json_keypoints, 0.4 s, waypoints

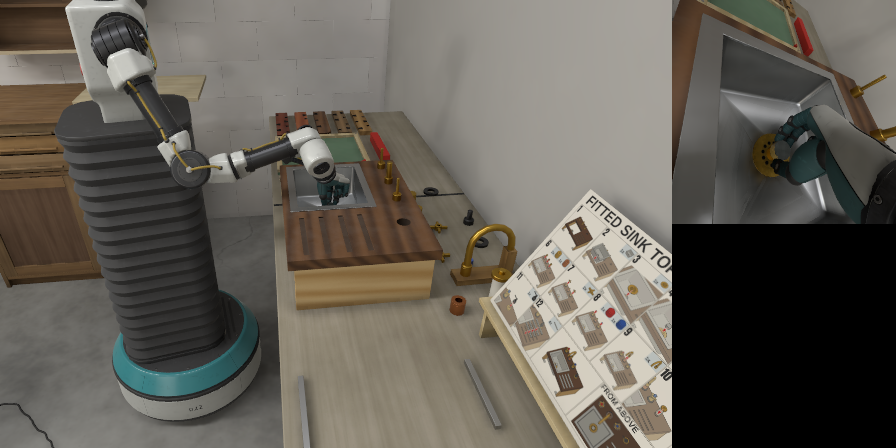R 493 -319 87, -1 -1 -100, 68 73 -1, 20, tips 13 29 124, 25 64 126, 6 64 125, -10 40 63, -21 39 57. Base. Camera 135 -1468 786, 26 80 -54, 95 -31 1
{"arm": {"points": [494.3, -317.9, 206.5, 479.1, -333.3, 86.8, 506.6, -303.9, 86.3], "thumb": [13.2, 28.9, 123.9], "index": [25.0, 64.4, 125.5], "middle": [5.8, 64.0, 125.0], "ring": [-9.7, 40.1, 63.0], "little": [-20.9, 38.9, 56.9]}, "base": [0.0, 0.0, 0.000]}

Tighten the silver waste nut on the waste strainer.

{"arm": {"points": [494.6, -317.7, 206.8, 480.9, -316.4, 87.0, 506.2, -318.2, 86.7], "thumb": [19.2, 62.7, 110.0], "index": [20.9, 44.4, 118.5], "middle": [5.8, 47.0, 118.0], "ring": [-9.6, 40.2, 58.6], "little": [-20.3, 39.8, 53.9]}, "base": [0.1, 0.2, 0.000]}
